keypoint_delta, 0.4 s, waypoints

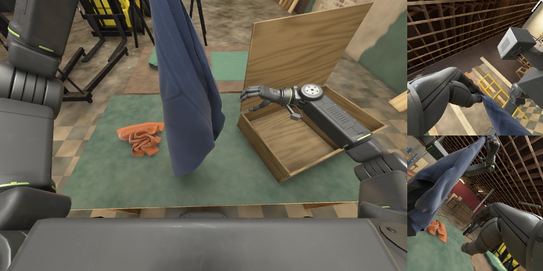R 171 377 401, -70 71 13, -69 -71 13, 52, tips 13 7 105, 18 72 105, 3 72 105, -11 72 102, -23 75 92. L -53 17 263, 65 61 -46, -50 79 35, 0, tips 12 -33 105, 18 -43 106, 3 -42 107, -10 -38 102, -23 -39 92. Base. Head 0 56. Camera 679, 0 83 56, 100 0 0

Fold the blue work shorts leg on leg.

R499500499504503500498497503t500500500i500500500m500500500r500500500l500501500 L500500500t510454465i496526484m503517489r500500500l500499500 B500500500
